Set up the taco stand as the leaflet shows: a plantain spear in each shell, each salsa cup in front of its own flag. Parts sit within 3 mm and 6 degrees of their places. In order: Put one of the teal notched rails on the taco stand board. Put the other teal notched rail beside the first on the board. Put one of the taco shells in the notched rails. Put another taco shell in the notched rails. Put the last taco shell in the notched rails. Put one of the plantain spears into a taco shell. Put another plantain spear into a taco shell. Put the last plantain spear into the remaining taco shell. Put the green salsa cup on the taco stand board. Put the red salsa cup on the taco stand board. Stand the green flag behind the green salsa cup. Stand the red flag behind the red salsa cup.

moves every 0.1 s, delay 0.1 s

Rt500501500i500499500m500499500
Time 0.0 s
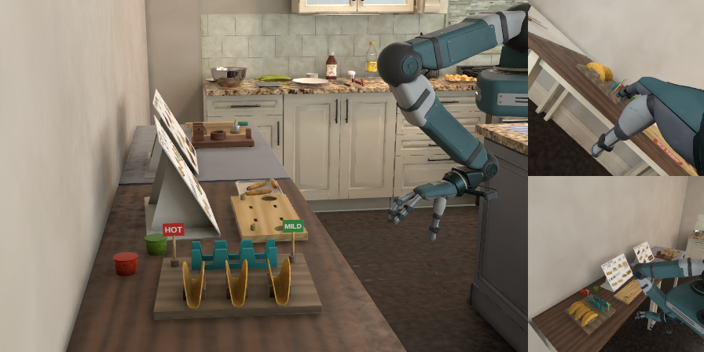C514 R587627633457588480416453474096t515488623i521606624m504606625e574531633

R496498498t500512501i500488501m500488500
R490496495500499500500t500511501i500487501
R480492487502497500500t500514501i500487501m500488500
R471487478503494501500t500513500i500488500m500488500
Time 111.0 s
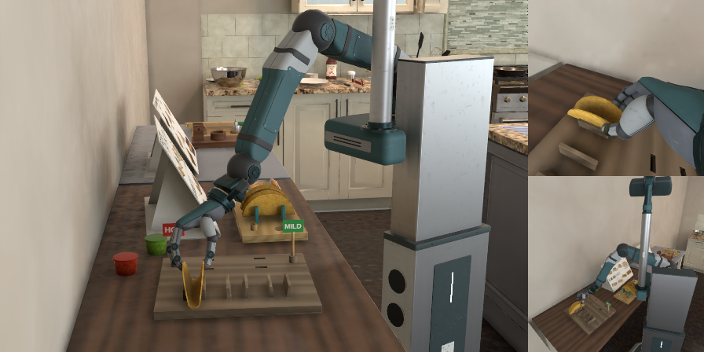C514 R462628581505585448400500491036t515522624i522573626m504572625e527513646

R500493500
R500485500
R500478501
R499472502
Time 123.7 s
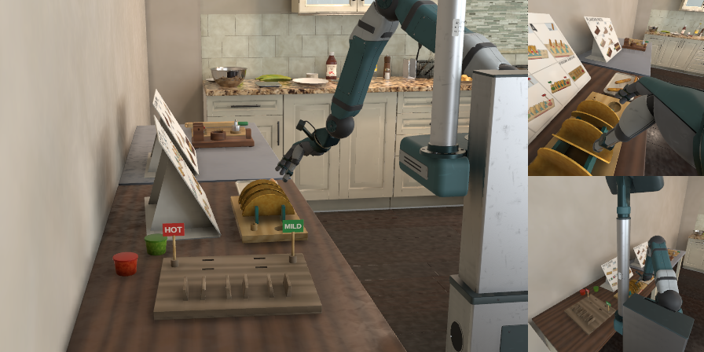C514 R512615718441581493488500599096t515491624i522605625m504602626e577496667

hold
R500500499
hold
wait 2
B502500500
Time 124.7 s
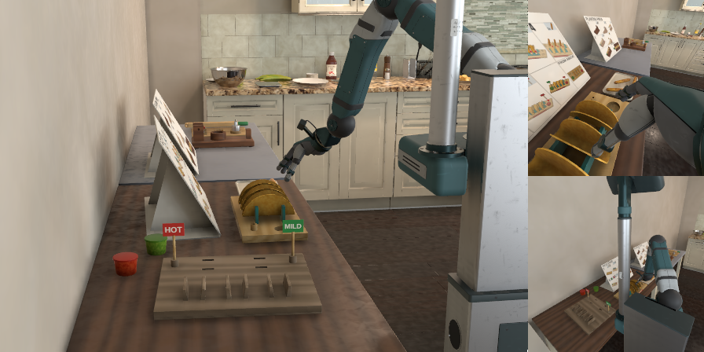C514 R512614721441581493487500599096t515488623i522605625m504606625e576495670

B548500499
B555500499
B561500500
B565500500
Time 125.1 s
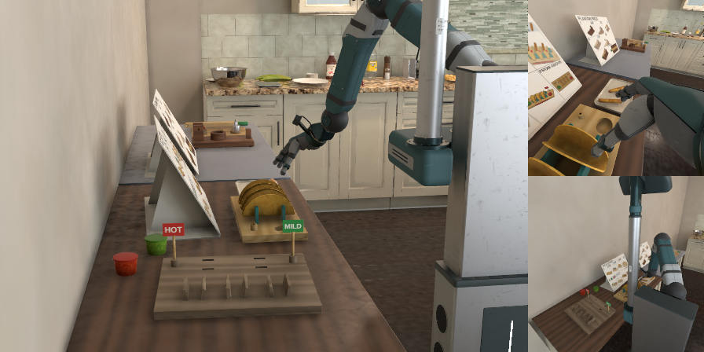C514 R510614741441581493487500599096t515488623i522605625m504606625e574495690

B568500500
B568500500
B566500500
B563500500
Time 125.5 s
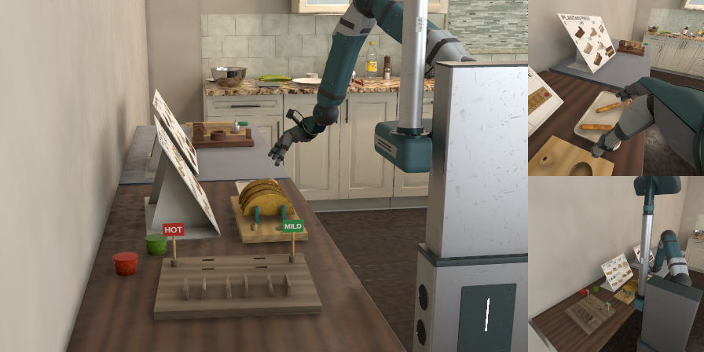C514 R506615770441581493487500599096t515488623i522605625m504606625e570495719

B560500500
B553500500
B545500500
B536500500
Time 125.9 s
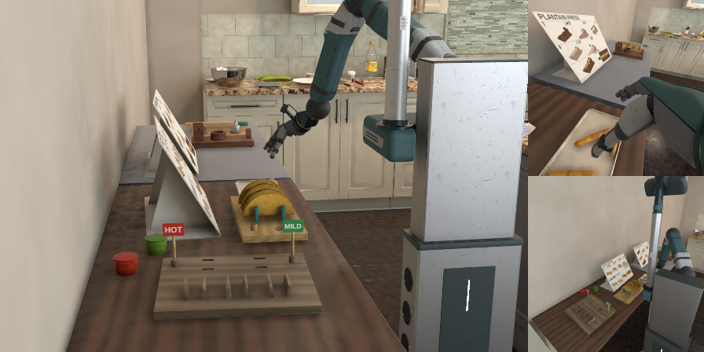C514 R502615796441581493487500599096t515488623i522605625m504606625e567495744

B527500500
B517500500
hold
hold
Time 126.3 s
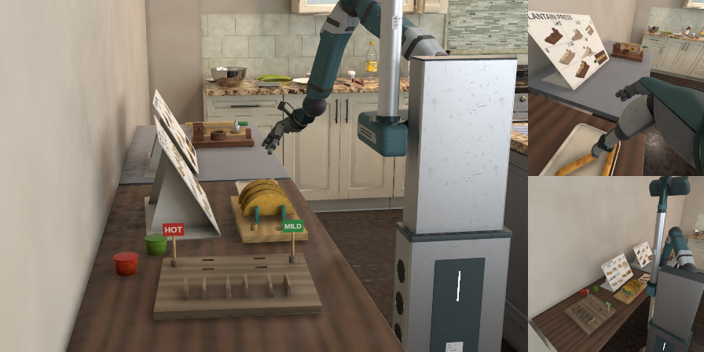C514 R501615808441581493487500599096t515488623i522605625m504606625e565495757

hold
hold
hold
hold
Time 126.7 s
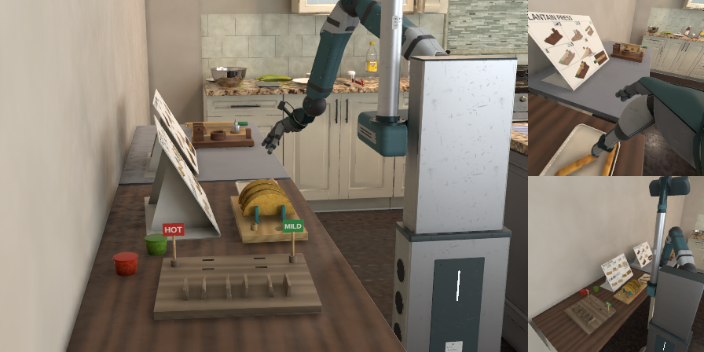C514 R501615808441581493487500599096t515488623i522605625m504606625e565495757

hold
R504505496
R508513491500500501500
R513523484
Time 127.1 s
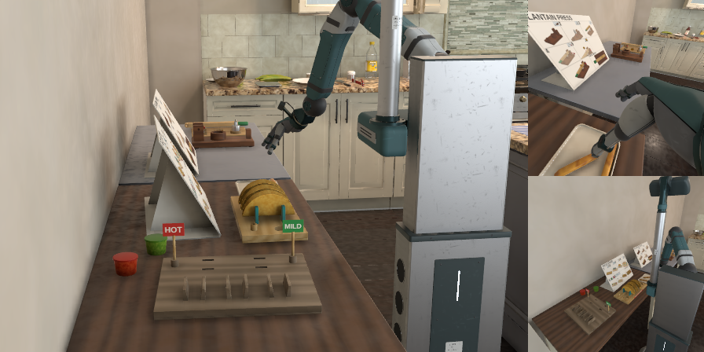C514 R501615807441581493487500599096t515488623i522605625m504606625e565495757

R517530478500501502500
R516531479
R513528484
R508521490500500501500
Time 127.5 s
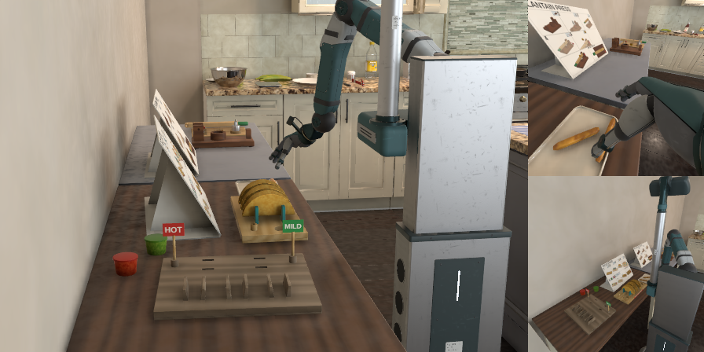C514 R507627799439579493488500599096t515488623i522605625m504606625e562502759

R504513495
R501507498
hold
hold
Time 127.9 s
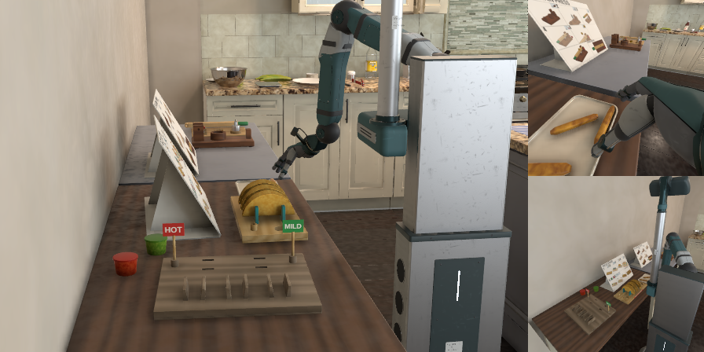C514 R510633797439579493488499599096t515488623i522605625m504606625e559507761

hold
Ri499501499m500499500
Ri498501499m500485500
Ri496502499m500453485
Ri495503498m501444465
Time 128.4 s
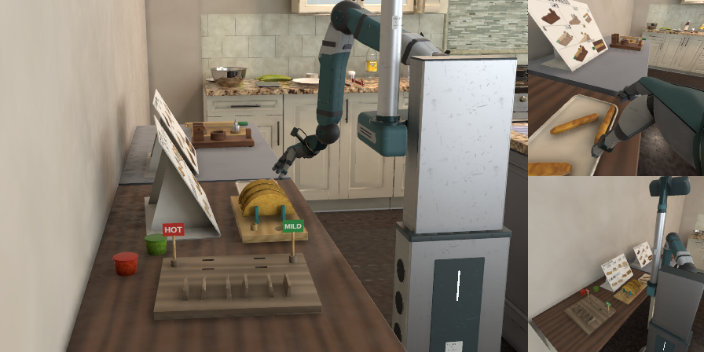C514 R510633797439579493488499599096t515487623i520602625m504598625e559507761

Rm502456453
Rm502481463
hold
hold
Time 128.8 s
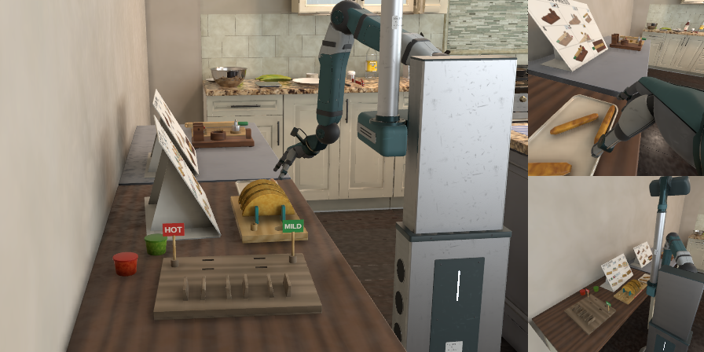C514 R510633797439579493488499599070t515488623i516602625m506544578e559507761

Rm500499498
R498502501t500502501i499503499
R494505501499499499500
R492510501
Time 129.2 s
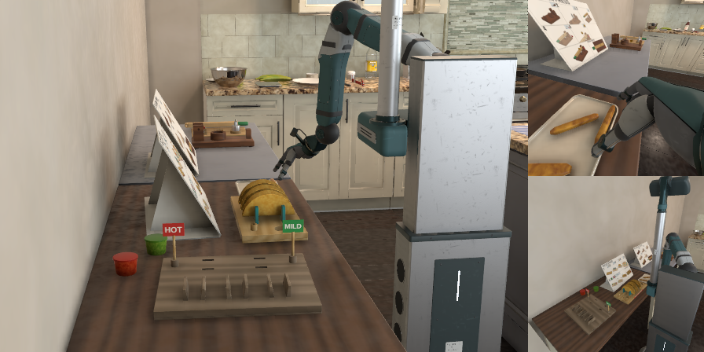C514 R509634797439579493488500599070t515488623i515602625m506543574e559508761

R492514502
R495515501
R498512500
R500508500
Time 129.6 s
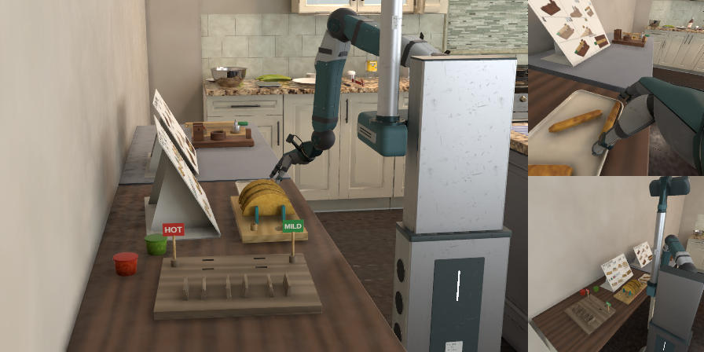C514 R506640797440579491487501599069t515490624i515604624m506543574e557513762

hold
Ri500499500
hold
Rt500506501i500496501
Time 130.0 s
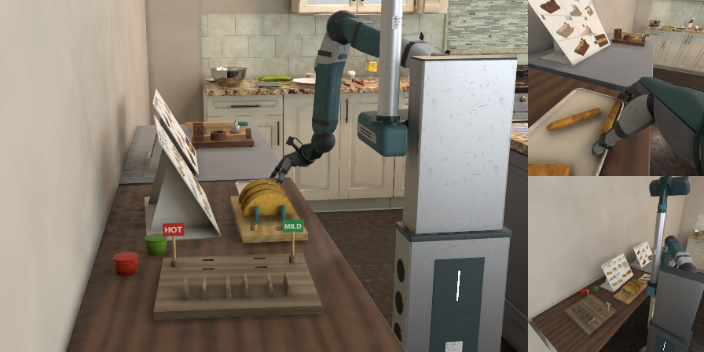C514 R506641797439579492487500599069t515490624i516604624m506543574e556515762

Rt500507501i499490502
Ri499490501
Rt500501500i499494501
Rt500505501i499494502m500500499
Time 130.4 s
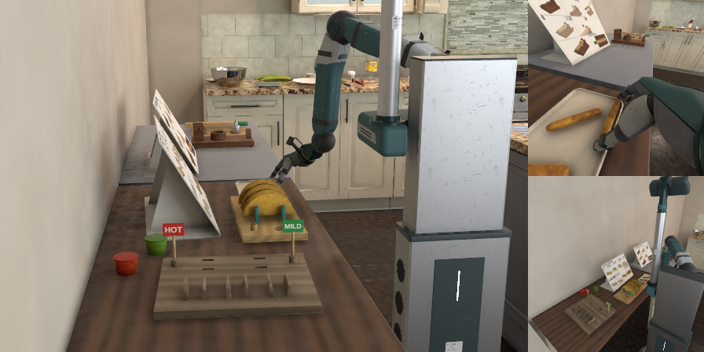C514 R506641798439579492487500599063t515494624i516601624m506543574e556515763

Rm500500497
Rt500507501i499492502
Rm500500497
hold
Rm500500497
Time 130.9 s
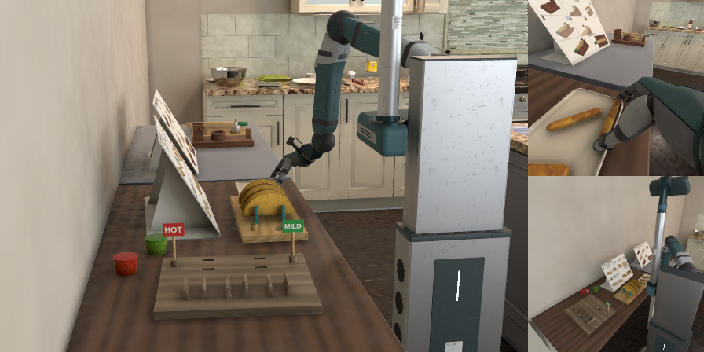C514 R506641798439579492487500599063t515495624i516601625m506543571e556515763

hold
R500497499
R499489499500500499500
R498480493501497498500
R498472482502493495500
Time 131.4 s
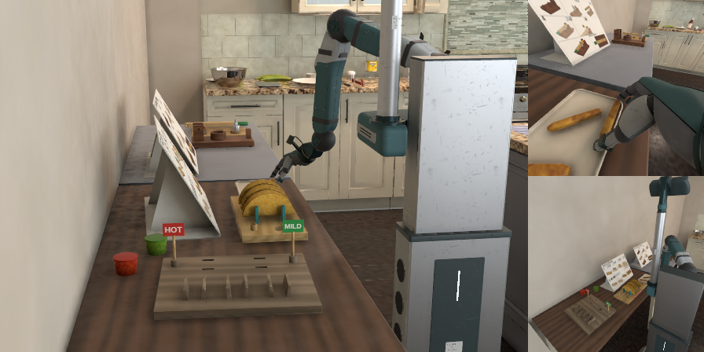C514 R506639797440579492487500599063t515494624i515601625m506543568e557513762

R497470470504489493500
R496473462505486492500
R495478457505484492500
R495481455505484492500
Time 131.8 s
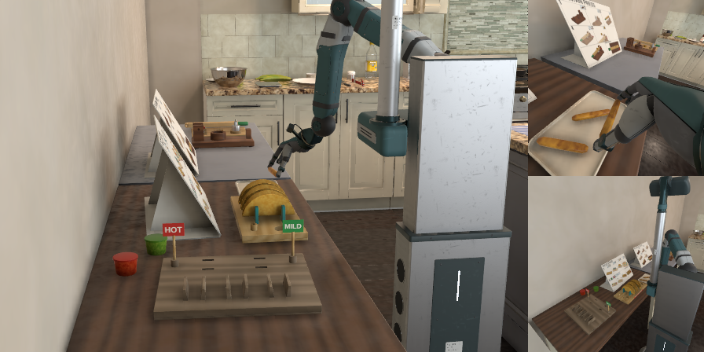C514 R506628786449585488472497596063t515494624i515601625m506543568e559500754

R495484455505483493500
R494485455505483493500
R494486456505483494500
R495487456505483494500
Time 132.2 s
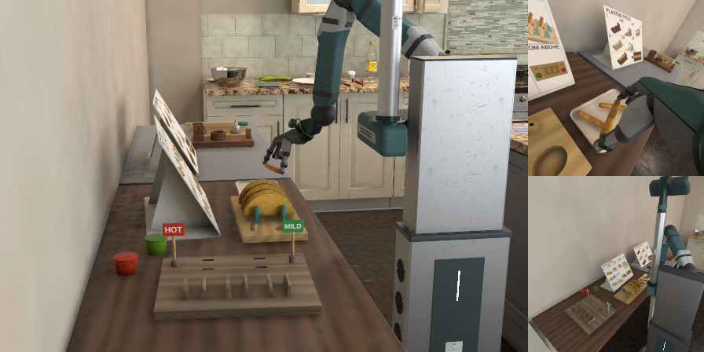C514 R505620768462591484449494586063t515494624i515601625m506543568e559490743

R495488456505483494500
R495489456505483495500
R495490457505483495500t499506501i501493501
R496490458505483495500
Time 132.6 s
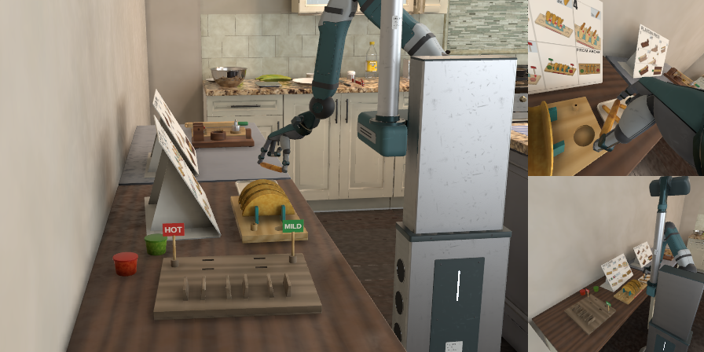C514 R504615750474595484428492569063t515494624i515601625m506543568e560483732

R495490458505483495500
R496491458505483496500
R496492458505483496500
R496493459505483496500
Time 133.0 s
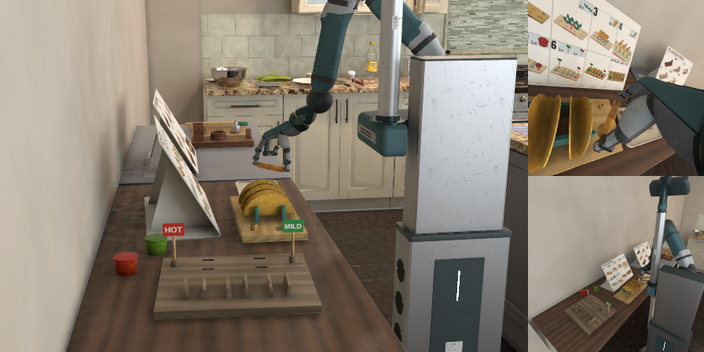C514 R503611733485598487413493548063t514494624i515600625m506543568e562478722

R496493459505483497500
R497494459505483497500
R497496459505482497500
R496497459505482497500
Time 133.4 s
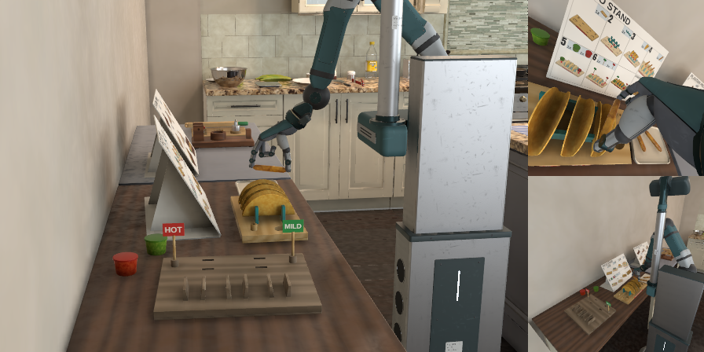C514 R502609716493599492403495524063t514494624i515600625m506543568e564475714

R497500459505483497500
R498504460505483498500
R498510464505485499500
R499517470504488499500
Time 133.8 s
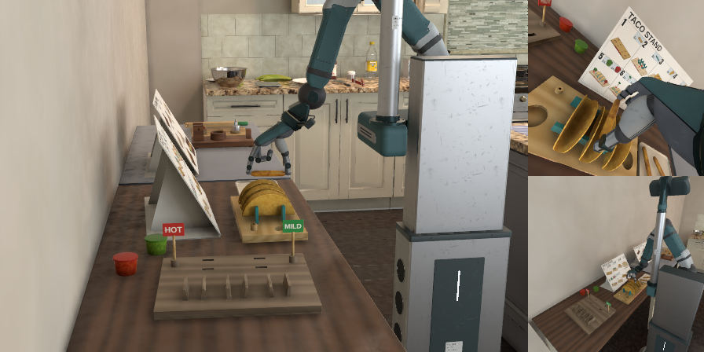C514 R501609700498600500400498497063t514494624i515600625m506543568e564475706

R499519479502492499500
R500516489
R500510495500499500500
hold
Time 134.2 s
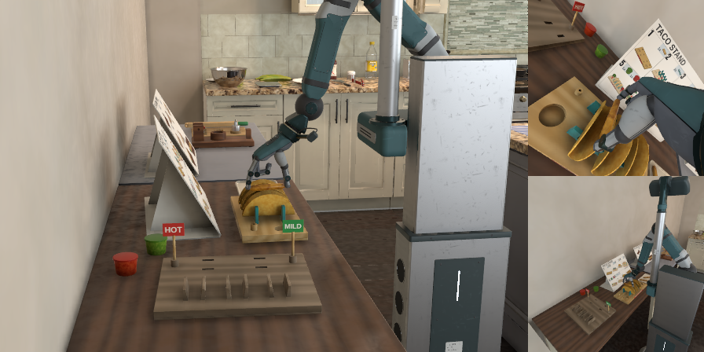C514 R500616691499600503401500484063t514494624i515600625m506543568e558481701

hold
R501500500
Rt501507501
hold
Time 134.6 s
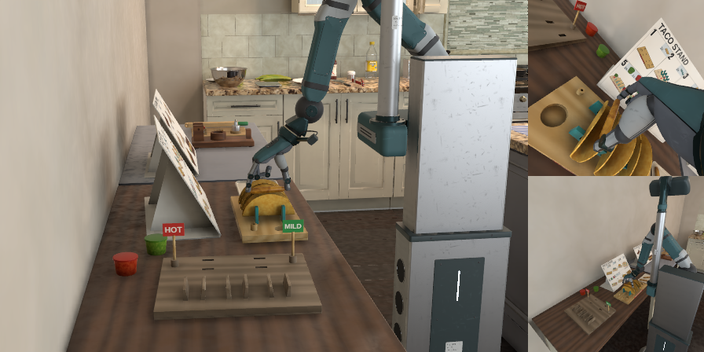C514 R500617691499600503401500484063t514494624i515600625m506543568e557481701

R500500500
hold
hold
R501505500500500501500
R502510501499501502500
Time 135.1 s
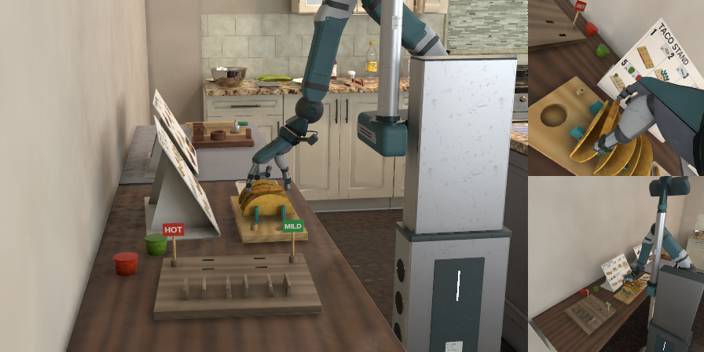C514 R500617691499600503401500484063t515494624i515600624m506543568e557481701

R502513501
R500513500
R500514500
R500513500
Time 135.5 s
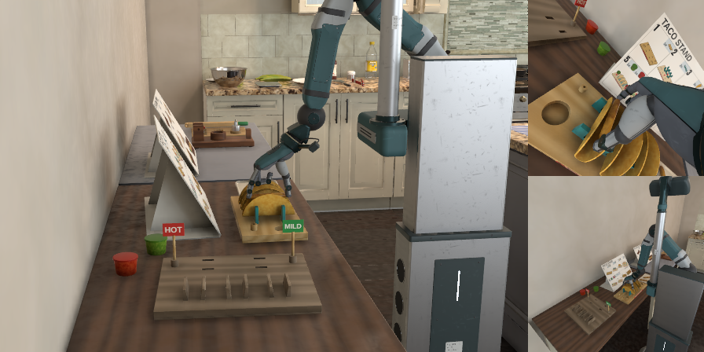C514 R501622691498600503401498485063t515494624i515600624m506543568e553485700

R501511500
R500509500
R500508500
R500506500
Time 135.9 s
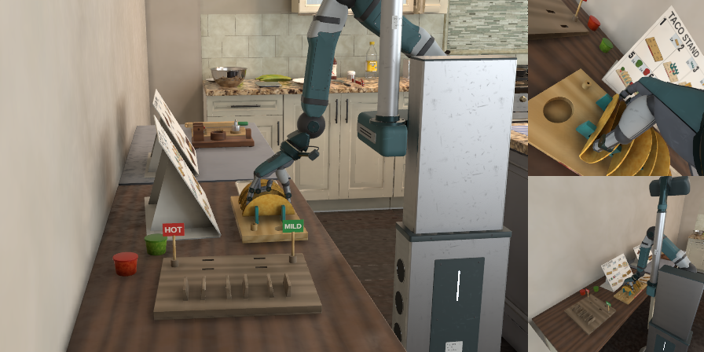C514 R501627691498600503401498485063t515494624i515600624m506543568e550489700

R500503500
hold
hold
Rt500505501i500496501
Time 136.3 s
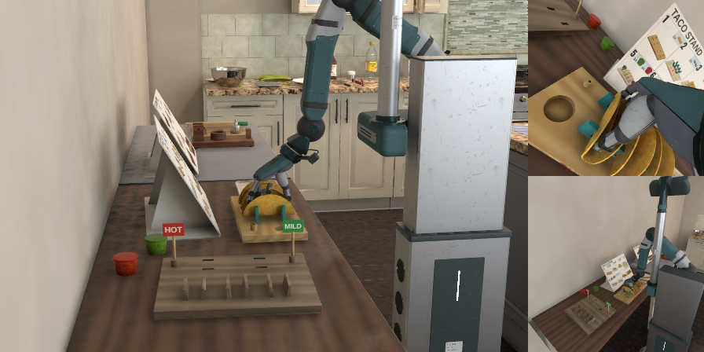C514 R501629691498600502401498485063t515494624i515601624m506543568e548491700

Rt500502500i500499500
Rt500499500i500501500
Rt500497500i500503500
Rt500495500i500504500
Rt500494499i500505499m500500503
Rt500497499i500502499m500500504
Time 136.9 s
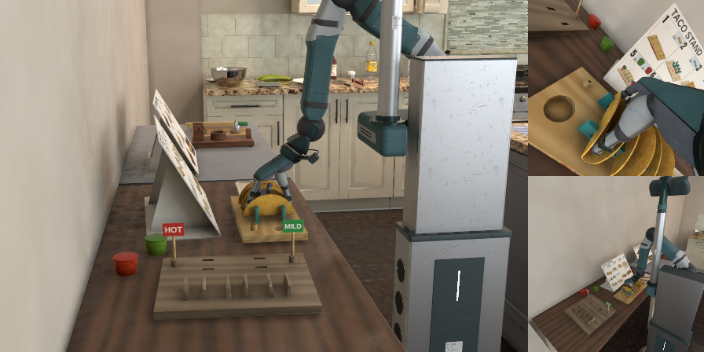C514 R501629691498600502401498485070t515489623i515605624m506543568e548491700

Ri500501500m500500504
Rm500500503
hold
hold
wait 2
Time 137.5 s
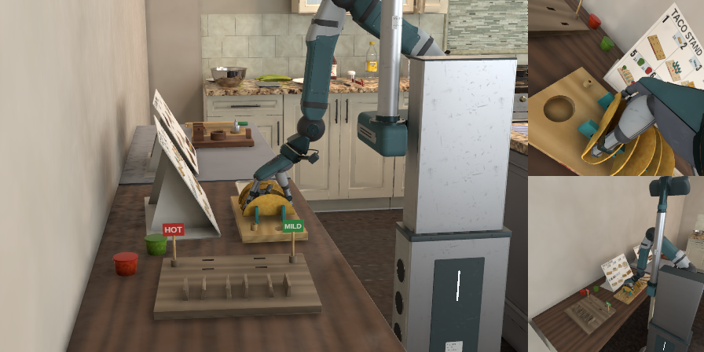C514 R501629691498600502401498485072t515487623i515606623m506543574e548491700

hold
R501494500m500500501
R501487500
R500481500
R500478502t501502501i500498501
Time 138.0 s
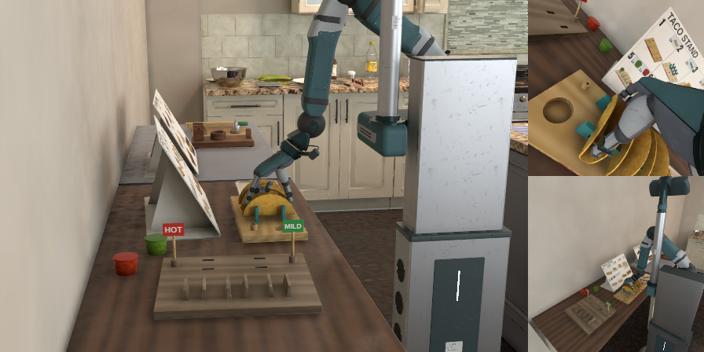C514 R501626691497600502401498485072t515487623i515606623m506543574e550489700

R499478507502499501500
R498479514504497502500
R496483524508495504500
R495487532511493506500
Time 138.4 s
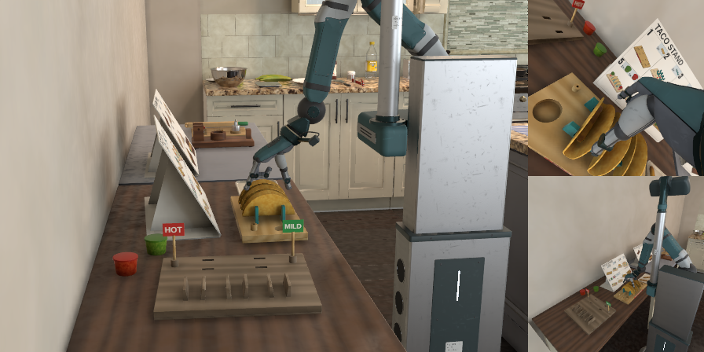C514 R500616695495600507402496482070t515489623i515604624m506543575e557482702

R494490535512493506500
R494492534512494505500
R495494529511495504500
R496496523509496503500
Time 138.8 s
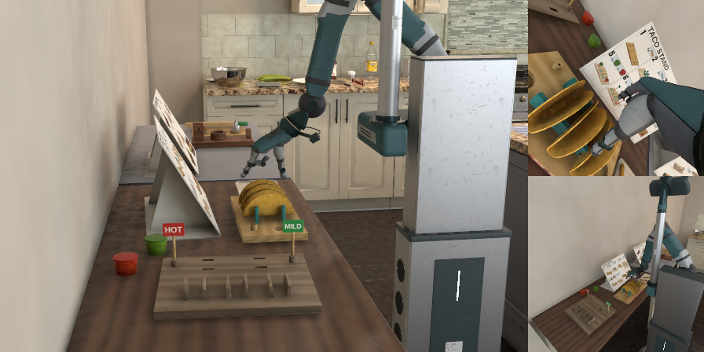C514 R497612710485596523404492472069t515489624i515604624m506543575e559479708

R498497517506497502500
R499498511504499501500
R500499506502499501500
hold
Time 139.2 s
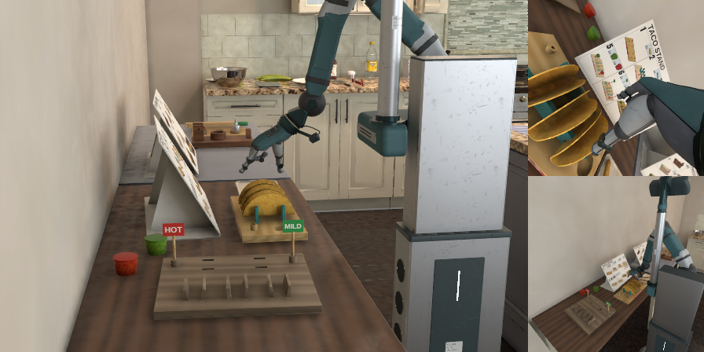C514 R496611716482594530406492468069t516489624i515604624m506543575e560479711

R500500501500500500500
hold
B501500500
B510500500
B524500500
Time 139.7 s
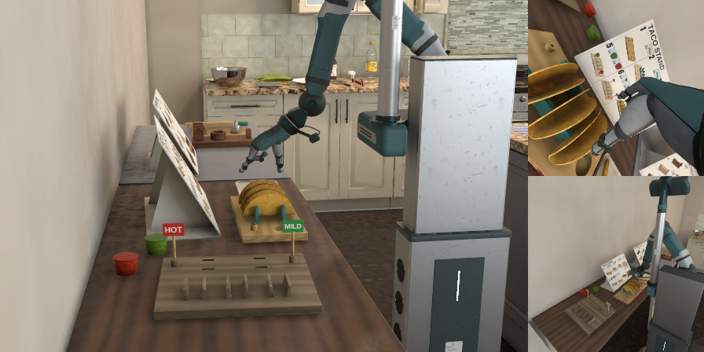C514 R496611717481593531406492467069t516489624i515604624m506543575e559479711

B539500500
B547500500
R500500501 B546500500
B537500500
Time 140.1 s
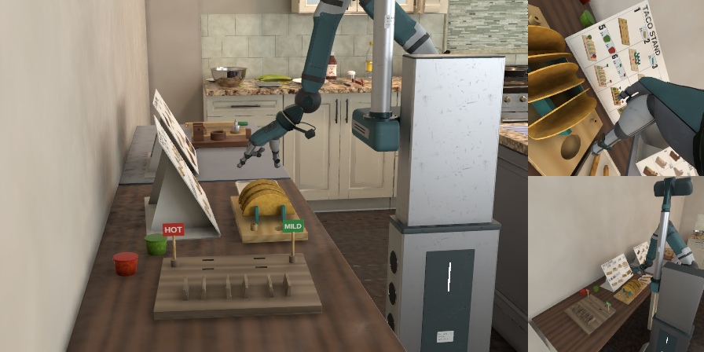C514 R493611734482593531406492467069t515489624i515604624m506543575e558479726

B523500500
hold
hold
hold
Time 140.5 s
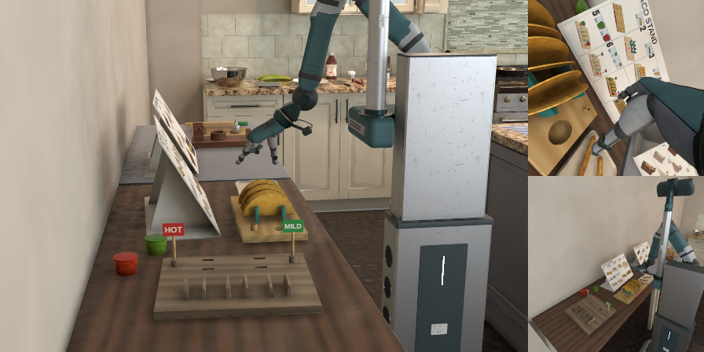C514 R492611742482593530406492467069t516489624i515604624m506543575e556479737

hold
hold
R501504506502499501500
R501510513505498502500
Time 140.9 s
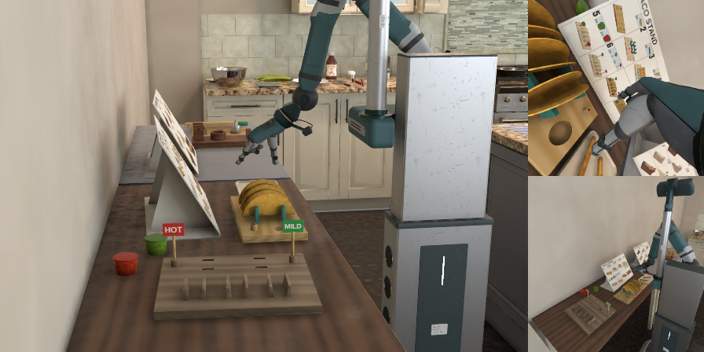C514 R492611742481593531406492467069t516489624i515604624m506543575e556479736

R502519525510496502500
R502526535514495503500
R503530539516495503500
R503531539516495503500
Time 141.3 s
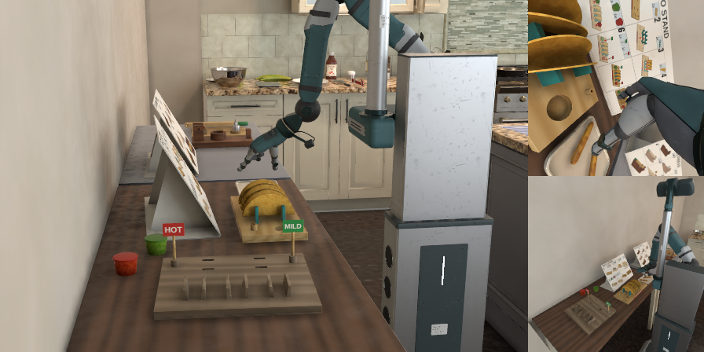C514 R493620754476586544408494461069t516489624i515604624m506543575e550486741

R503530534514496502500
R503526526511498502500
R502520516506499501500
R501513507503499500500
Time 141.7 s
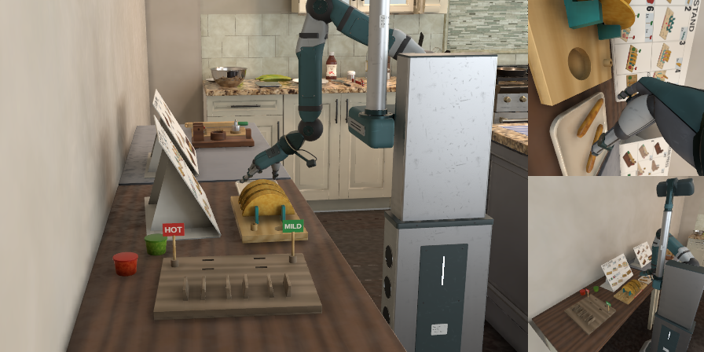C514 R494632767471576558410499455069t516489624i515604624m506543575e541500750

R501507502
R501502501
R500500501500500501500
R500499500
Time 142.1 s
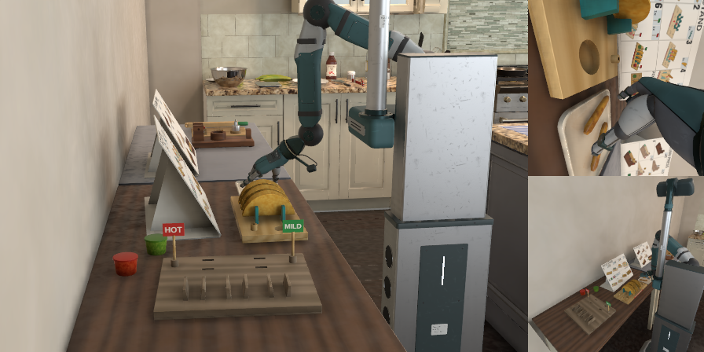C514 R494634768471575559411500455069t516489624i515604624m506543575e539504752

R500499500500500500500
hold
hold
R499504499
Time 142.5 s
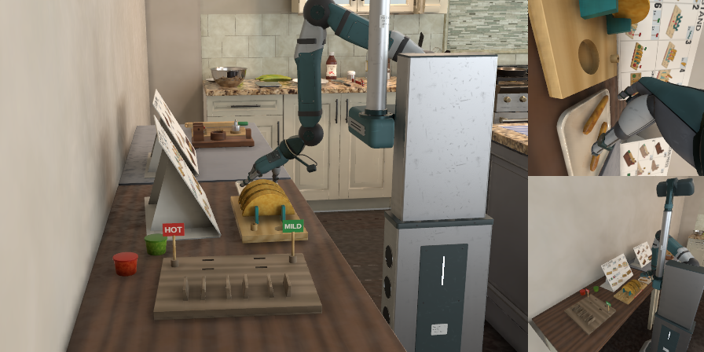C514 R494634768470575559411500455069t516489624i515604624m506543575e539504752

R497509498
R497513499
R499515499
R500512499500500500500
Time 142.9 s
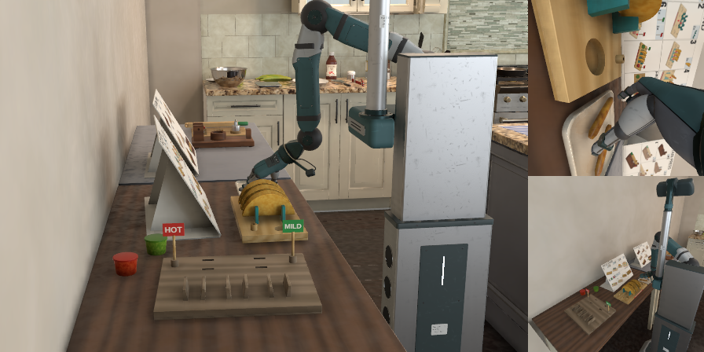C514 R493638768470575559411500455069t516489624i515604624m506543575e537507752

R500508499
R500504500
hold
hold
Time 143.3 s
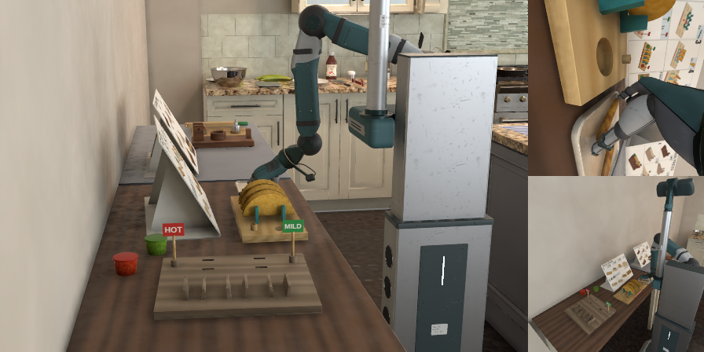C514 R493641768470575559411500455069t516489624i515604624m506543575e535511752

Rt500505501i501495501
hold
Rt500506501i501498501
Rt500503501i501498501
Rt500505501i501496501m500500497
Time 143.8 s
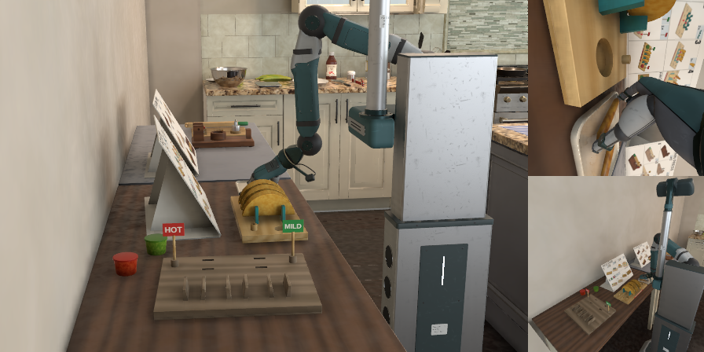C514 R492641767470575559411499455065t516492624i515602625m506543575e535511752

Rt500503501
Rm500500497
Rm500500497
Rt499502501m500500497
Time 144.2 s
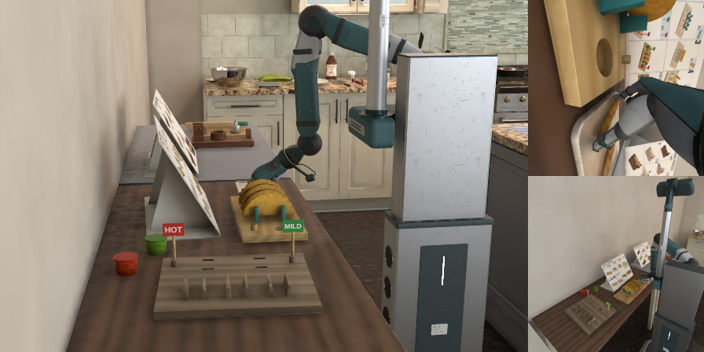C514 R492641767470575559411499455064t516494625i514603624m506543571e535511752

R501500501
R501494501
R501487499499500499500
R501478491496501499500t500504501i500495502m500501499
